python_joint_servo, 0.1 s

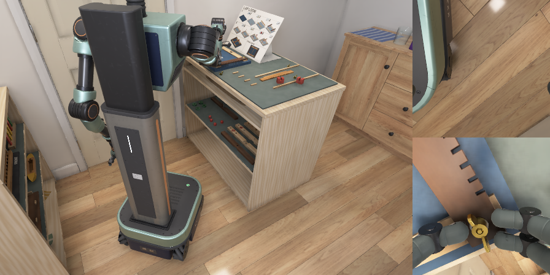R joints 55 -8 53 -5 -108 166, 658 -165 843, 1 0 -100, -95 -32 -1, 20, tips 0 -20 129, 12 17 130, -12 18 131. L joints -32 4 66 0 -35 -89, 80 286 368, 0 6 -100, 3 100 6, 126, tips 0 75 145, 12 -74 147, -12 -74 147. Torso joints 618. Base. Camera -848 -499 1480, 75 20 -62, 26 -97 0
right.servo_j([0.955, -0.138, 0.933, -0.089, -1.879, 2.901])
right.gripper.move(0.020)
right.move_thumb(0.000, -0.020, 0.129)
right.move_index(0.012, 0.017, 0.130)
right.move_middle(-0.012, 0.018, 0.131)
left.servo_j([-0.555, 0.072, 1.154, 0.001, -0.603, -1.561])
left.gripper.move(0.126)
left.move_thumb(0.000, 0.075, 0.145)
left.move_index(0.012, -0.074, 0.147)
left.move_middle(-0.012, -0.074, 0.147)
torso.move(0.618)
base.move(0.000, 0.000, 0.000)

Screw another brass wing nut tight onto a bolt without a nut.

right.servo_j([0.959, -0.138, 0.938, -0.089, -1.888, 2.901])
right.gripper.move(0.019)
right.move_thumb(0.000, -0.019, 0.130)
